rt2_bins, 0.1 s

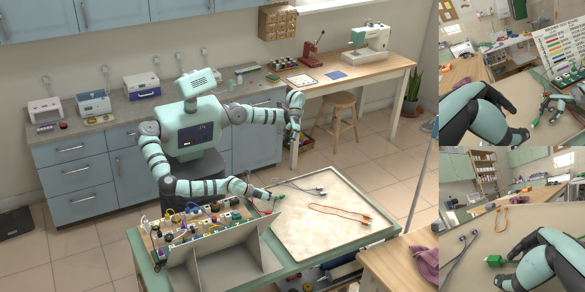R 528 215 33, -24 81 -53, 96 28 0, 16, tips 13 19 105, 13 59 105, 6 37 62. L 430 333 243, 0 -51 -86, -100 0 0, 16, tips 13 -19 105, 12 -59 105, 5 -36 62. Base. Camera 1845 -609 1320, -77 33 -55, 41 91 -2

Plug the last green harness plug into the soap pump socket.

0 132 133 126 126 128 133 223 128 128 128 128 128 128 128 128 128 128 128 128 128 128 128 204 128 128 128 128 128 128 128 128 128 128 128 128
